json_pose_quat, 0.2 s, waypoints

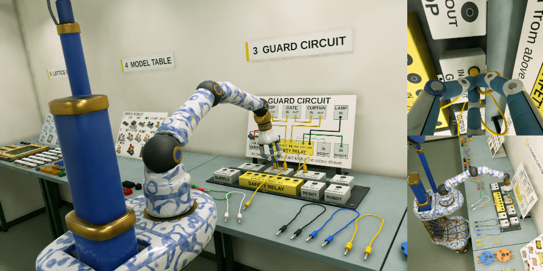R 713 15 828, 14 -10 -98, 83 -53 17, 0, tips 0 -6 143, 8 3 144, -9 3 144. Base. Camera -553 -697 1322, 73 64 -24, 63 -77 -12
{"arm": {"position": [0.713, 0.015, 0.828], "rotation": [0.079, 0.875, 0.477, 0.039], "gripper": 0.000, "thumb": [0.000, -0.006, 0.143], "index": [0.008, 0.003, 0.144], "middle": [-0.009, 0.003, 0.144]}, "base": [0.000, 0.000, 0.000]}

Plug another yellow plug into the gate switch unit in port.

{"arm": {"position": [0.712, 0.016, 0.828], "rotation": [0.076, 0.872, 0.482, 0.039], "gripper": 0.031, "thumb": [0.000, -0.022, 0.147], "index": [0.020, 0.011, 0.147], "middle": [-0.021, 0.012, 0.147]}}
